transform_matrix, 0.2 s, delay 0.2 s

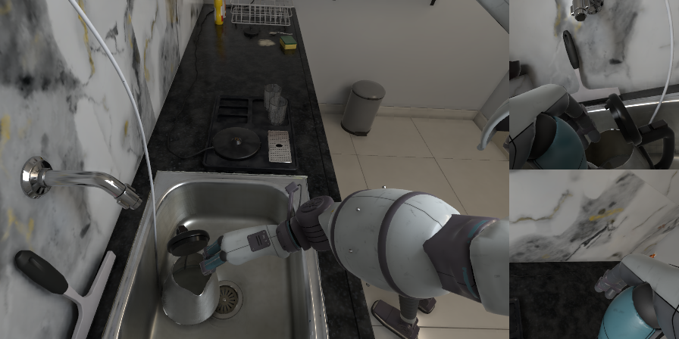R 859 118 1278, 0 0 -100, 100 0 0, 119, tips 21 -14 152, 30 130 154, 6 130 155. L 462 751 876, 38 22 -90, -29 -89 -34, 38, tips 22 -29 154, 30 -87 155, 6 -87 155. Camera 200 942 1513, 47 -50 -72, -70 -72 4
right matrix: 0.000 1.000 0.000 0.859 1.000 0.000 0.000 0.118 0.000 0.000 -1.000 1.278; gripper: 0.119; thumb: 0.021 -0.014 0.152; index: 0.030 0.130 0.154; middle: 0.006 0.130 0.155
left matrix: 0.877 -0.288 0.384 0.462 -0.390 -0.894 0.220 0.751 0.280 -0.343 -0.897 0.876; gripper: 0.038; thumb: 0.022 -0.029 0.154; index: 0.030 -0.087 0.155; middle: 0.006 -0.087 0.155

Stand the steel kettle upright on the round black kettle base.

right matrix: 0.000 1.000 0.000 0.858 1.000 0.000 0.000 0.118 0.000 0.000 -1.000 1.278
left matrix: 0.871 -0.294 0.392 0.479 -0.397 -0.893 0.211 0.759 0.288 -0.340 -0.895 0.837
